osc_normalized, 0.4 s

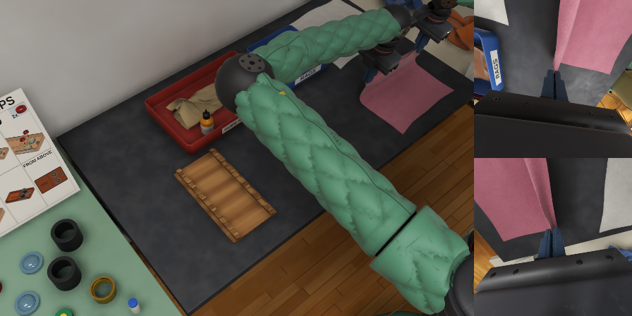R 662 -467 86, 10 0 -99, 99 0 10, 3. L 660 -235 103, 11 0 -99, -99 0 -11, 2. Base. Camera 106 683 1091, 46 -37 -81, -62 -78 0

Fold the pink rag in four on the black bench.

[-0.079, -0.010, -0.011, 0.002, -0.080, 0.001, 0.92, -0.114, -0.009, -0.011, 0.001, -0.078, -0.001, 0.95, 0.000, 0.000, 0.000]
